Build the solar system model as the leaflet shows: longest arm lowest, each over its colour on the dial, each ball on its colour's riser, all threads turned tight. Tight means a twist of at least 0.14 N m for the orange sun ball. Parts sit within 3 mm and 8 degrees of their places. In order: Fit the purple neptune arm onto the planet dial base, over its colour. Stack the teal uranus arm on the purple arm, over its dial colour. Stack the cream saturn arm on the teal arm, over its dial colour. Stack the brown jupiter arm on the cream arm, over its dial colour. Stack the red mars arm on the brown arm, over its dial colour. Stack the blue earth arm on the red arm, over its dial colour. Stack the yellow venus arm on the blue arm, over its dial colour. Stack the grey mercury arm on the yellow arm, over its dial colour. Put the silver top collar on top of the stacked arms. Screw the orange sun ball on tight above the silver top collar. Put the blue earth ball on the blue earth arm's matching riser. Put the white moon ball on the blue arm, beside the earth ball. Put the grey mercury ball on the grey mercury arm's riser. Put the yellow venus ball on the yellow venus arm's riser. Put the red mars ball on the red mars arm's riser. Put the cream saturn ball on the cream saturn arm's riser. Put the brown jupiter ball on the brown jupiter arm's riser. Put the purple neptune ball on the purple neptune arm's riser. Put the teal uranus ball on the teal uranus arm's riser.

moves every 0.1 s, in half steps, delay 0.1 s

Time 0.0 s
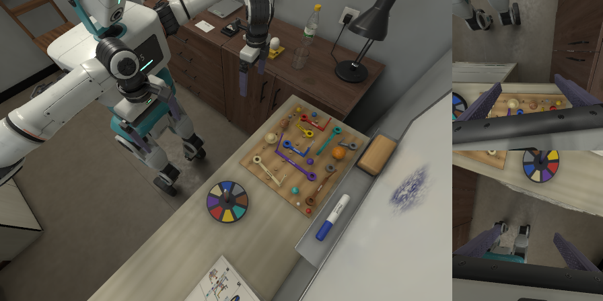C562 R444631335500600500446500416128e388577287 L517649405500600500554500584128e505592478

hold
B505500502
B517500509
B533500517
B545501522
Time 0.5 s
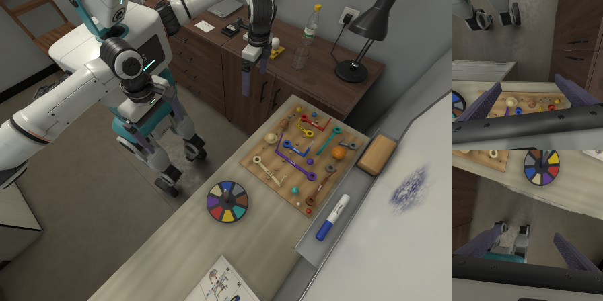C562 R446631335501600500447500415128e391577286 L519649405500600500553500585128e507592478

B551501525
B550501525
B543501521
B530501515
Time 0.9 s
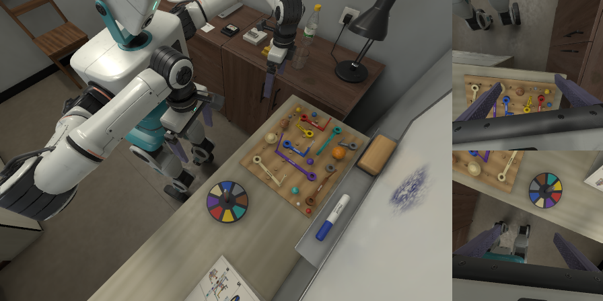C562 R474631327500600500454500411128e419577275 L541649403500600500546500589128e520592476

B513500507
B501500497
B498500487
B499500477
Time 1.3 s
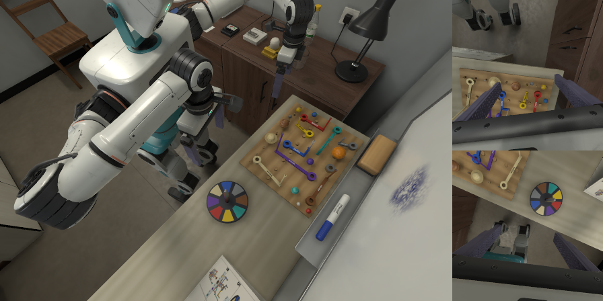C562 R479631326500600500455500411128e429577272 L545649402500600500545500589128e526592474

B500500467
L501500497 B500500458
R497500499 B500500450
R497500499 L499500498 B500500442
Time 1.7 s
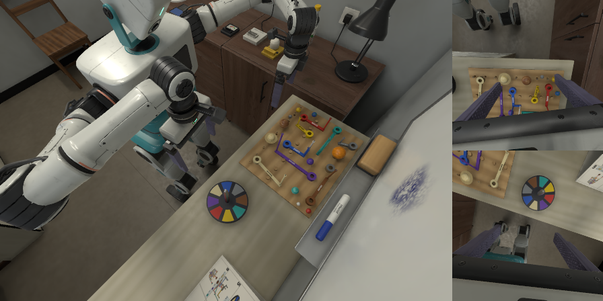C562 R471631319500600500446500416128e417577272 L545649388500600500554500584128e532592464

R499500498 B501500435
B501500430
L499500498 B500500426
B500500423
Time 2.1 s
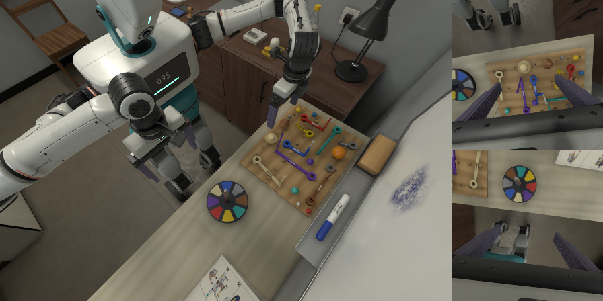C562 R454631310500600500430500429128e392577274 L541649362500600500570500571128e543592440

B500500422
B500500422
B500500424
B500500427
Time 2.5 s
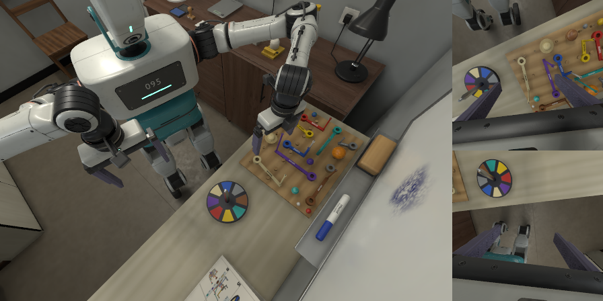C562 R435631304500600500416500446128e364577284 L531649337500600500584500555128e550592408

B500500430
B500500435
B500500442
B500500451
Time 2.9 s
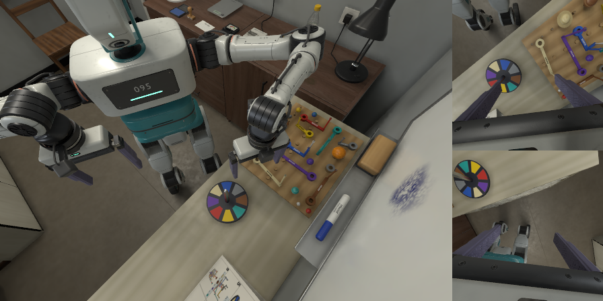C562 R412631303500600500406500467128e341577298 L513649312500600500594500533128e550592380

L502500501 B500500459
R502500501 B500500468
L502500501 B500500477
B500500488
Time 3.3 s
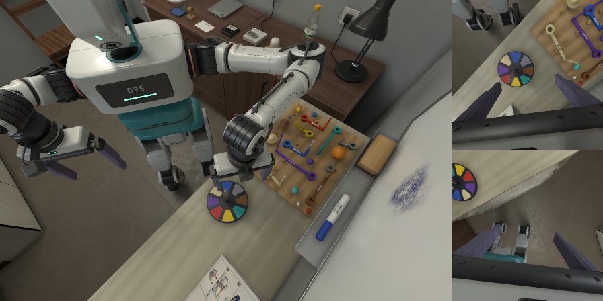C562 R402631304500600500403500478128e329577309 L504649302500600500597500523128e547592363

R502500501 L501500502
hold
hold
hold
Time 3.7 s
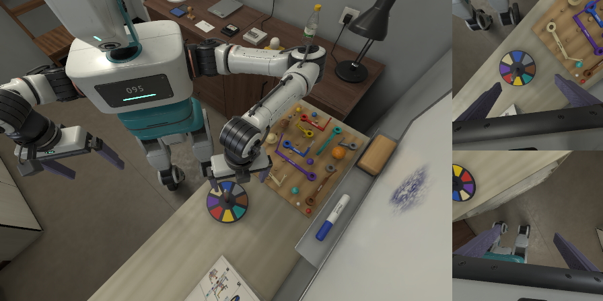C562 R401631305500600500402500480128e327577311 L502649301500600500598500521128e546592360

E501500
E515500
E543500
E577499
E606499
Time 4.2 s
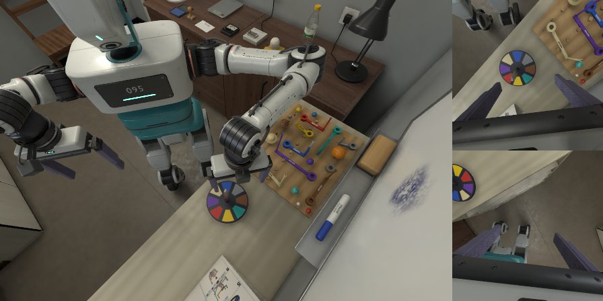C562 R401631305500600500402500480128e327577311 L502649300500600500598500520128e546592360

E623499
E625499
E610499
E580499
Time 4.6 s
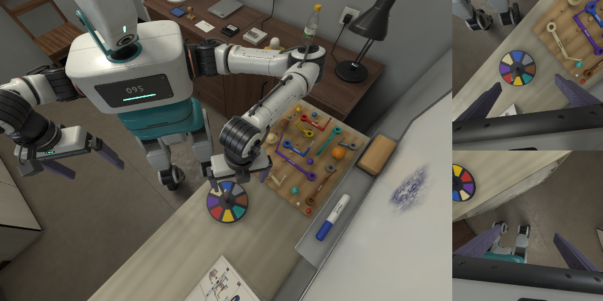C562 R401631305500600500402500480128e327577311 L502649300500600500598500520128e546592360

hold
hold
hold
hold
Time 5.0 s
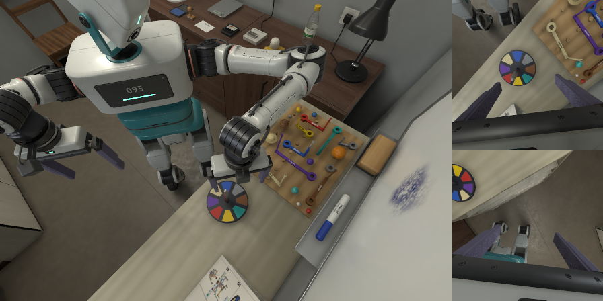C562 R401631305500600500402500480128e327577311 L502649300500600500598500520128e546592360

hold
hold
hold
R487500505 L514492504497498499460
R470500511 L533486512495498498460
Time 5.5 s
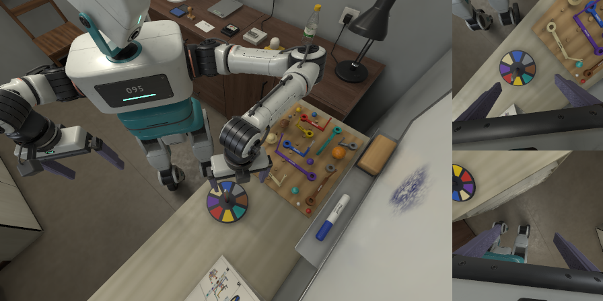C562 R400631305500600500402500480128e327577311 L502649301500600500598500521128e546592360

R447500524 L564490523489496497460
R428500531 L593500530485492497460
R420498533 L608510533480490497460
R422500532e433526549 L613518535479490495466
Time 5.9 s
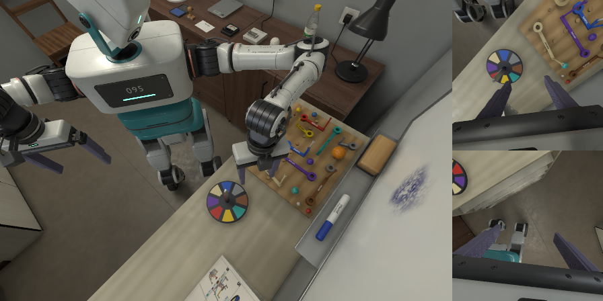C562 R387631310501600500402501480128e317581316 L518648306502599490597500525069e552596373

R441500525e450518542 L614524532480490492500
R461500516 L613528531482490491500
R481500508 L615534530483490493500
R494500501 L612536529483490493500
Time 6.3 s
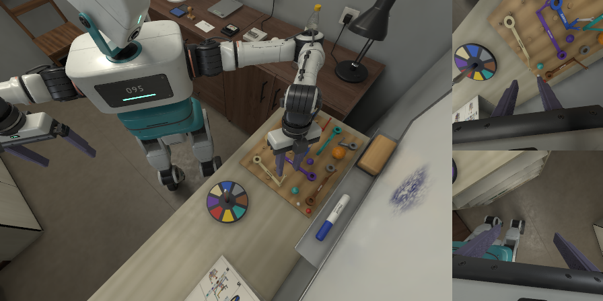C562 R376631315501600500402501480128e305586326 L544654313508597475595501532046e557606397

L612542527482490491500
L608546525482490491500
L593556521485492492500e483528559
L571566515487494493500e485522544
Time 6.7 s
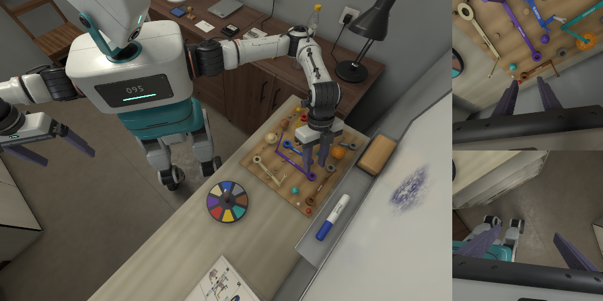C562 R376631315500600500402500480128e305586326 L568663319515592463592501539046e555614416

L540578506e491512525
L512582501
L500570500
L497548499
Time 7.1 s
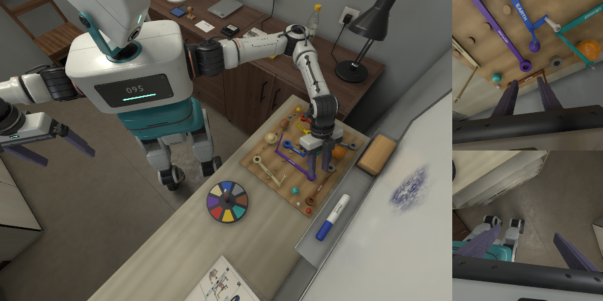C562 R376631315500600500402500480128e305586326 L575679320518590460591500541046e553616422

L497524499
hold
L500500500
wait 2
L500506500
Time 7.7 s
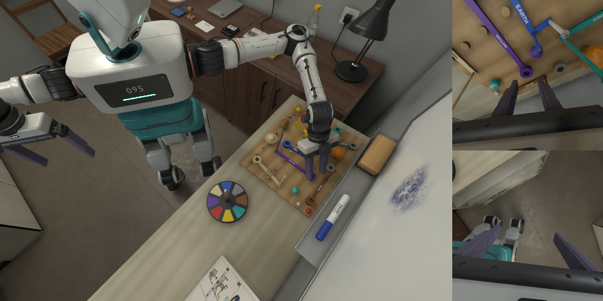C562 R376631315500600500402500480128e305586326 L575685320518590460591500541046e553616421

L500514500
L500526500500498500500
L500532500
L500526500
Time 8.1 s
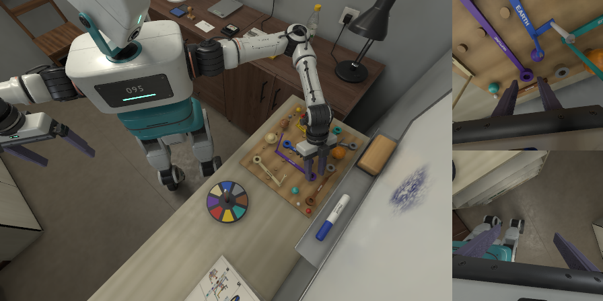C562 R376631315500600500402500480128e305586326 L575688320518590460591500541046e553616421

L500518500500500500460
L500508500499500498460
L500502500498500501460
L500500500498500501467
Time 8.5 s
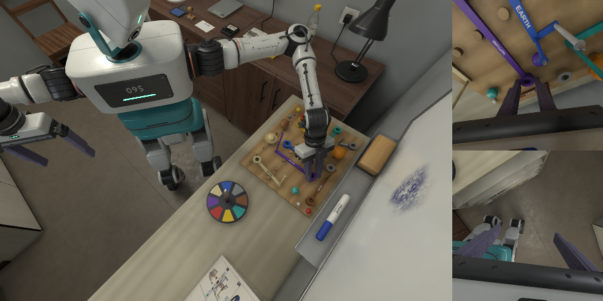C562 R376631315500600500402500480128e305586326 L575693320518590460591500541031e554616420

L501498502500500500500
L498482501
L495458498500498500500
L476426492500494500500
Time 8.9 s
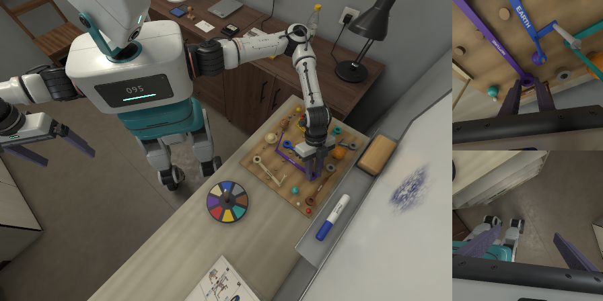C562 R376631315500600500402500480128e305586326 L575691320518590460591500541030e553616421

L451404485500488500500
L428404479502480499500
L412412474502474499500
L401422471501472502500
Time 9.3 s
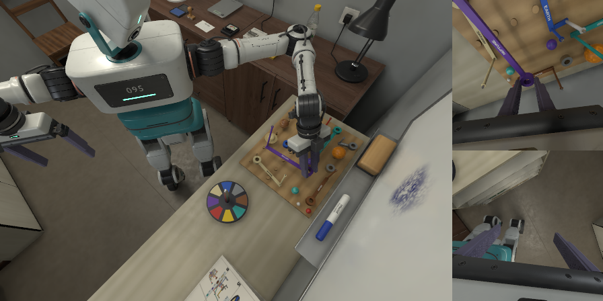C562 R376631315500600500402500480128e305586326 L563670317523590462585500552030e554615419

L394430470501472502500
L388438468501470502500e508452387
L386446468500468500500
L383450467500468500500
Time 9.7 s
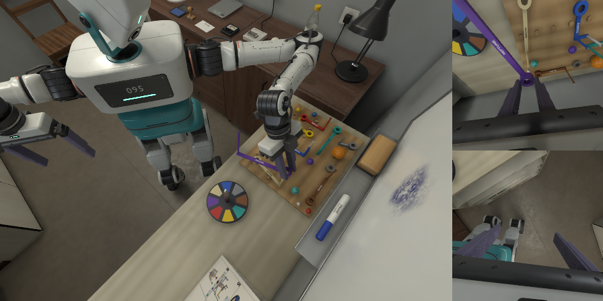C562 R376631315500600500402500480128e305586326 L539655310531590468571500570030e557607399

L380460466501468502500
L379468467501466502500e442434356
L379480467501466502500e424430368
L381500468498468501500e410436385
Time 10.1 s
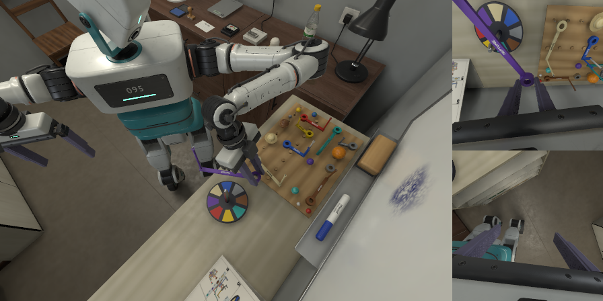C562 R376631315500600500402500480128e305586326 L516647304537590477554499584030e549593367

L392518471498472501500e408444406
L431532480498482501500e435470441
L469536489499492503500
L492526497
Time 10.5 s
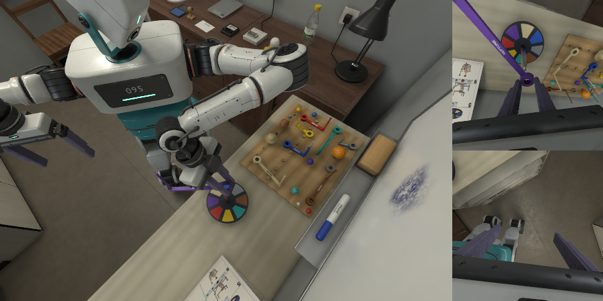C562 R375631315500600500402500480128e305586326 L494650298543589485535499594030e531581346

hold
L498500501498500501500
hold
hold
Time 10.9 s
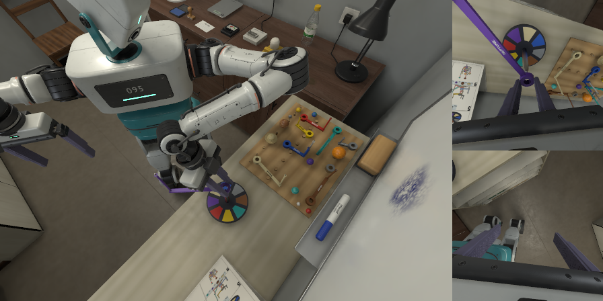C562 R376631315500600500402500480128e305586326 L493653298541590485534500594030e530583345

L501512497
L501524497502498499500
L499534498
L500540500
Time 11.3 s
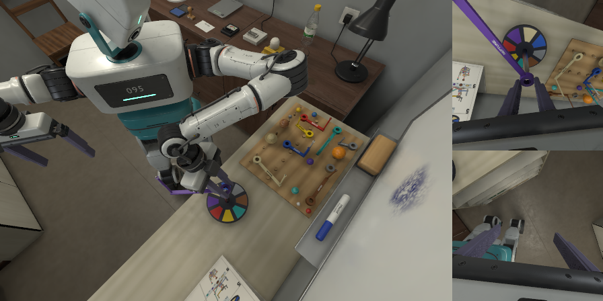C562 R376631315500600500402500480128e305586326 L493656297542590485534500594030e530584344

L500550500
L500564500
L500580500e499532485
L499588498499500503500e496536484
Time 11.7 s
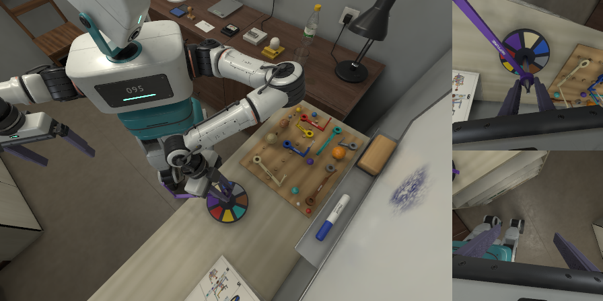C562 R376631315500600500402500480128e305586326 L493670298542590486533499594030e530589341

L499586498
L500576500
L500554500
L500532500
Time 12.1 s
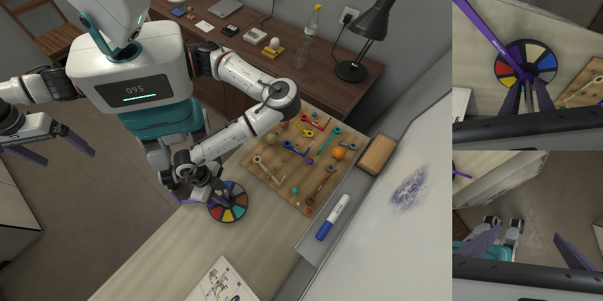C562 R376631315500600500402500480128e305586326 L493688298541590485533500594030e529598337

L500514500
L500504500
hold
hold
L500502500500500500513
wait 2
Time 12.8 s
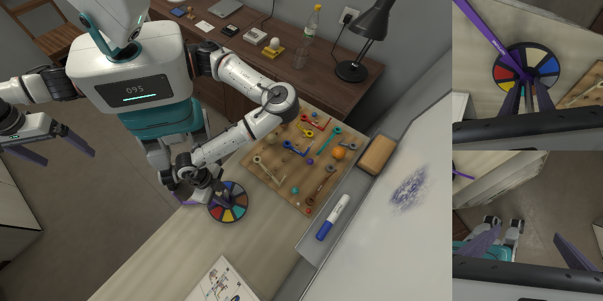C562 R376631315500600500402500480128e305586326 L493690298541590485533500594030e528601336

hold
hold
hold
L500490500
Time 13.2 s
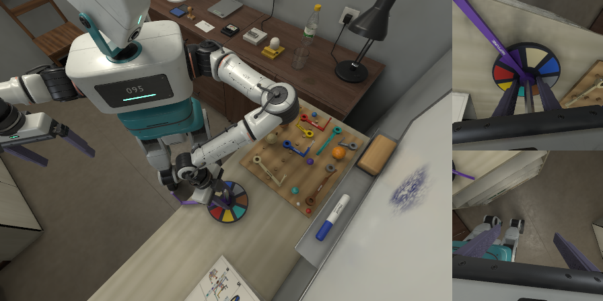C562 R376631315500600500402500480128e305586326 L493691298541590485533500594043e528601336

L500470500
L500440500e504464512
L500406500e506446520
L500386500e506442524
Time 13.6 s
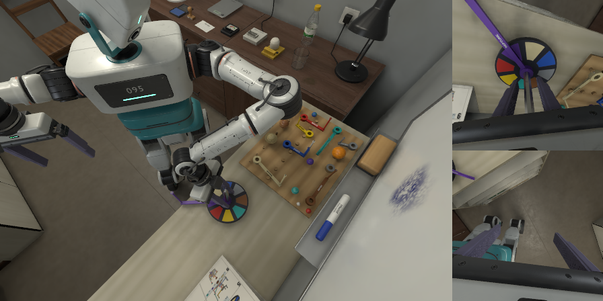C562 R376631315500600500402500480128e305586326 L493681298541590485534500594043e529597338

L500380500e504444525
L506396503502504499500e508454528
L519426510503508501500e519470535
L544452527502520504500
